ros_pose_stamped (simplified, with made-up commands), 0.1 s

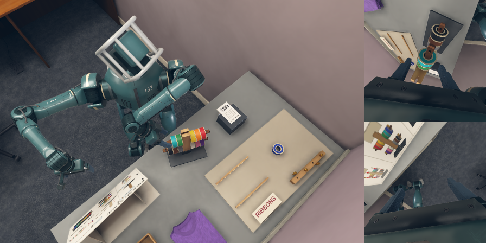R 432 -319 162, 0 0 -100, 0 -100 0, 110. L 371 105 229, 14 62 -77, -96 -11 -27, 69. Base. Camera 765 116 1274, -41 6 -91, 18 98 -1
right_pose: {position: {x: 0.4325, y: -0.3189, z: 0.1618}, orientation: {x: -1.000, y: 0.000, z: 0.000, w: 0.001}}
right_gripper: {position: 0.1100}
left_pose: {position: {x: 0.3707, y: 0.1049, z: 0.2287}, orientation: {x: -0.730, y: 0.594, z: 0.149, w: 0.303}}
left_gripper: {position: 0.0691}
base: {forward: 0.0000, left: 0.0000, turn_left: 0.000}

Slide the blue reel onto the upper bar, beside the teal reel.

right_pose: {position: {x: 0.4324, y: -0.3183, z: 0.1620}, orientation: {x: -1.000, y: 0.001, z: 0.000, w: 0.000}}
left_pose: {position: {x: 0.3792, y: 0.1156, z: 0.2523}, orientation: {x: -0.753, y: 0.588, z: 0.118, w: 0.273}}
